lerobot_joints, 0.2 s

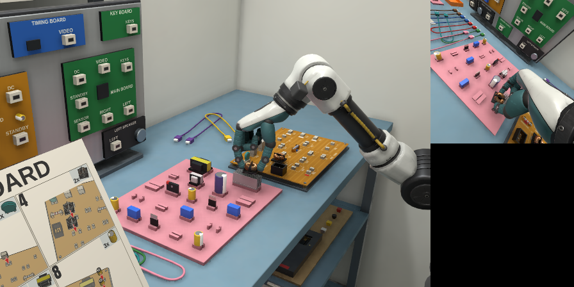R joints 21 19 120 25 -96 19, 504 -263 77, 1 20 -98, 100 -5 0, 13, tips 15 27 125, 15 65 126, 7 44 66, -10 40 59, -21 40 53. Torso joints 280. Base. Camera 420 589 489, 17 -90 -40, -98 -20 3
{"j1.pos": 21.2, "j2.pos": 19.1, "j3.pos": 119.9, "j4.pos": 25.2, "j5.pos": -95.6, "j6.pos": 19.3, "grip.pos": 13, "thumb_x.pos": 14.8, "thumb_y.pos": 27.0, "thumb_z.pos": 124.7, "index_x.pos": 15.3, "index_y.pos": 65.4, "index_z.pos": 125.7, "middle_x.pos": 6.8, "middle_y.pos": 44.1, "middle_z.pos": 65.9, "ring_x.pos": -10.0, "ring_y.pos": 40.5, "ring_z.pos": 59.2, "little_x.pos": -21.2, "little_y.pos": 40.5, "little_z.pos": 53.3, "t1.pos": 280.3, "forward.pos": 0.0, "left.pos": 0.0, "turn_left.pos": 0.0}

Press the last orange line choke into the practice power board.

{"j1.pos": 19.8, "j2.pos": 32.2, "j3.pos": 118.7, "j4.pos": 43.0, "j5.pos": -89.2, "j6.pos": 16.3, "grip.pos": 0, "thumb_x.pos": 15.8, "thumb_y.pos": 38.5, "thumb_z.pos": 121.7, "index_x.pos": 16.3, "index_y.pos": 54.5, "index_z.pos": 122.7, "middle_x.pos": 6.8, "middle_y.pos": 44.9, "middle_z.pos": 64.1, "ring_x.pos": -10.2, "ring_y.pos": 41.1, "ring_z.pos": 58.1, "little_x.pos": -21.2, "little_y.pos": 41.5, "little_z.pos": 51.8, "t1.pos": 280.3, "forward.pos": -0.1, "left.pos": 0.0, "turn_left.pos": 0.0}
